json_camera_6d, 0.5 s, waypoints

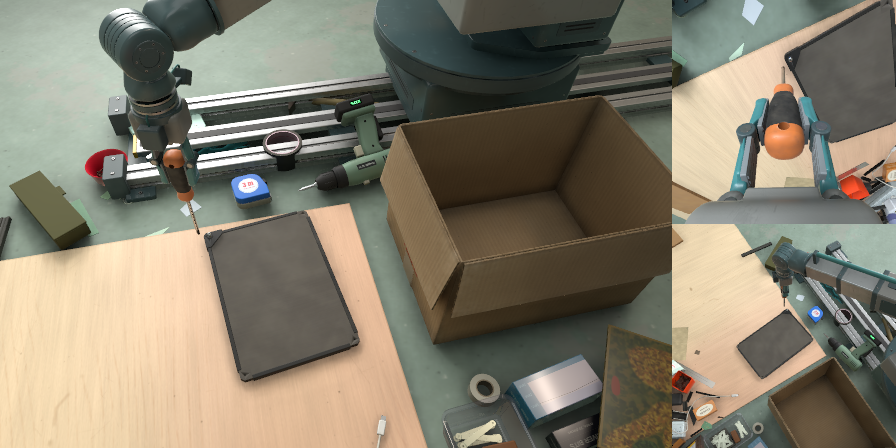R -251 -81 815, 0 63 78, 99 9 -7, 31. Base. Camera 785, 1 -63 -78
{"arm": {"position": [-0.251, -0.081, 0.815], "rotation": [0.118, -0.772, 0.625, 0.993, 0.094, -0.071], "gripper": 0.031}, "base": [0.000, 0.000, 0.000]}

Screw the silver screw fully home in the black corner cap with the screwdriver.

{"arm": {"position": [-0.242, -0.086, 0.819], "rotation": [-0.890, -0.358, 0.284, 0.456, -0.693, 0.559], "gripper": 0.025}, "base": [0.000, 0.000, 0.000]}
